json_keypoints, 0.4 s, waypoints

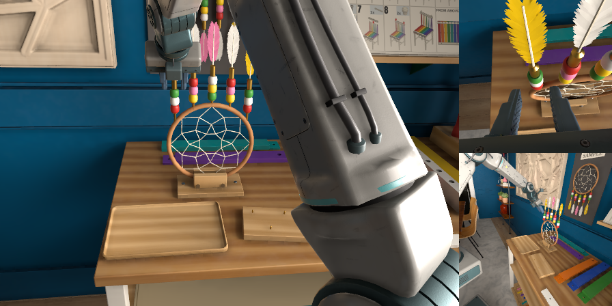R 725 -132 317, 55 -28 -78, -45 -89 0, 32. Base. Camera -22 242 590, 71 -52 -48, -56 -82 5
{"arm": {"points": [658.1, -98.5, 410.6, 736.4, -108.9, 316.5, 713.0, -155.3, 316.6]}, "base": [0.0, 0.0, 0.000]}

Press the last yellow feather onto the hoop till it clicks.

{"arm": {"points": [606.8, -71.9, 422.7, 684.9, -82.5, 328.6, 661.4, -128.9, 328.7]}, "base": [0.1, 0.0, 0.000]}
